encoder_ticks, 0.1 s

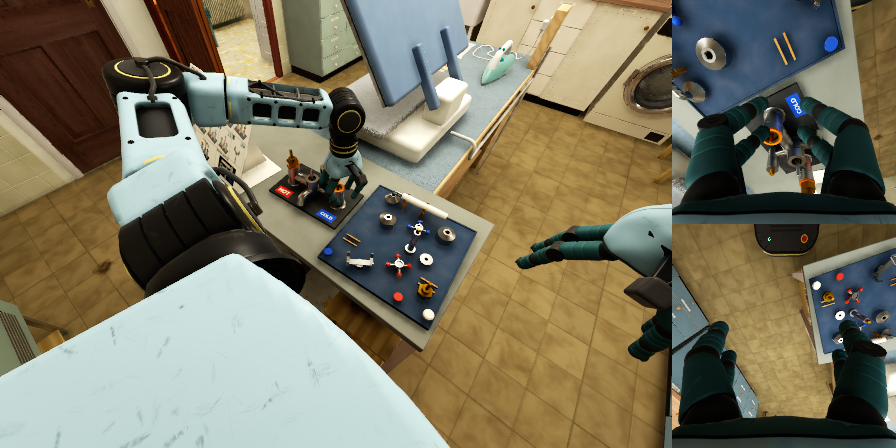R joints 107 21 -87 99 107 -96 -11, 411 -18 332, 0 0 -100, 0 100 0, 112, tips 19 -66 131, 19 66 131, -19 66 131, -19 -66 131. L joints 11 93 -24 113 87 -76 12, 381 426 142, 0 0 -100, -98 18 0, 32, tips 19 24 131, 19 -24 131, -19 -24 131, -19 24 131. Torso joints 763. Base. Head 54 53. Camera 97 62 634, 35 48 -80, 81 -59 0
3270,2292,1055,3172,3270,952,1919,112,19,-66,131,19,66,131,-19,66,131,-19,-66,131,2170,3103,1769,3331,3041,1181,2186,32,19,24,131,19,-24,131,-19,-24,131,-19,24,131,763,0,0,2048,2662,2656

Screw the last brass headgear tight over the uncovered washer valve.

3269,2292,1055,3172,3270,952,1919,112,19,-66,131,19,66,131,-19,66,131,-19,-66,131,2231,2928,1781,3394,2916,1033,2262,32,19,24,131,19,-24,132,-19,-25,130,-19,25,131,763,0,0,2048,2661,2656
